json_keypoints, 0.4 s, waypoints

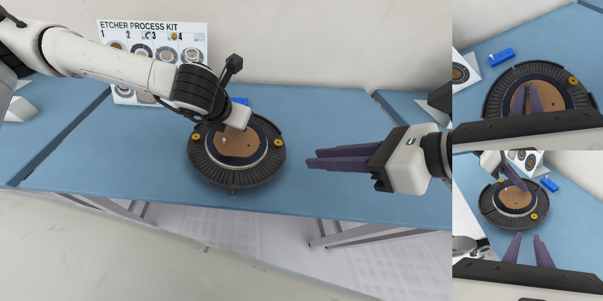R 397 -139 114, 37 53 -77, 82 -57 0, 33. L 497 77 87, 62 -17 -76, -25 -97 1, 9. Camera 142 19 412, 59 16 -79, 26 -97 0
{"right": {"points": [352.9, -202.2, 205.9, 375.1, -123.6, 114.1, 418.4, -153.7, 114.0]}, "left": {"points": [421.9, 97.1, 179.2, 492.9, 62.9, 87.5, 500.3, 91.4, 87.3]}}

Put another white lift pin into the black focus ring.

{"right": {"points": [352.8, -202.2, 206.1, 375.0, -123.5, 114.3, 418.4, -153.7, 114.1]}, "left": {"points": [421.2, 96.9, 177.3, 490.7, 57.9, 85.5, 500.7, 96.0, 85.3]}}
